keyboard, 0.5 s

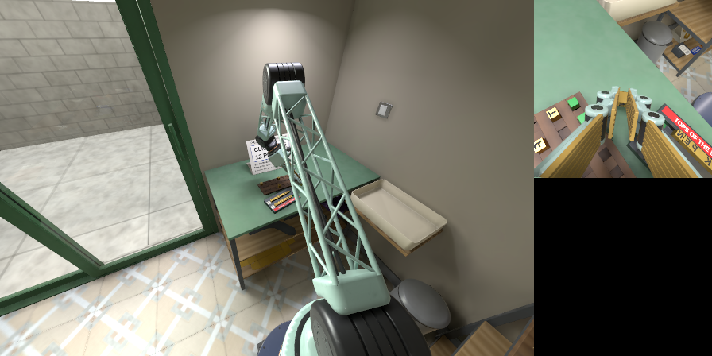R 201 733 857, 63 73 -27, -29 -10 -95, 13. Base. Camera 804, 0 64 77, 100 0 0

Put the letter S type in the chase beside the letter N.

> d15 r9 s11 e3 j39 x13
